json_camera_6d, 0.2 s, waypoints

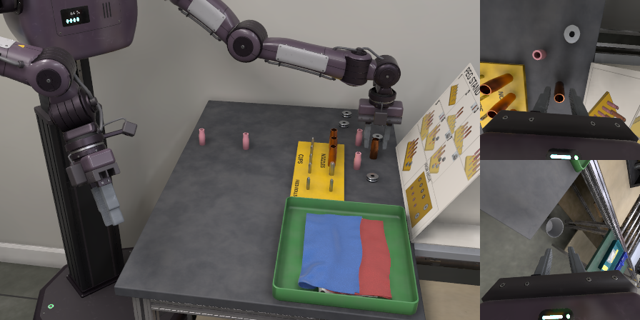R -230 105 1006, 33 94 7, 52 -12 -84, 31. L 367 -45 1503, 1 86 51, 98 9 -16, 36. Base. Camera 1604, -1 -86 -51
{"right": {"position": [-0.230, 0.105, 1.006], "rotation": [0.787, -0.315, 0.531, 0.521, -0.121, -0.845], "gripper": 0.031}, "left": {"position": [0.367, -0.045, 1.503], "rotation": [0.178, -0.503, 0.846, 0.984, 0.086, -0.156], "gripper": 0.036}, "base": [0.000, 0.000, 0.000]}

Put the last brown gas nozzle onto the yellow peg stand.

{"right": {"position": [-0.230, 0.105, 1.006], "rotation": [0.787, -0.317, 0.530, 0.521, -0.121, -0.845], "gripper": 0.031}, "left": {"position": [0.368, -0.040, 1.506], "rotation": [0.178, -0.503, 0.846, 0.984, 0.082, -0.158], "gripper": 0.036}, "base": [0.000, 0.000, 0.000]}
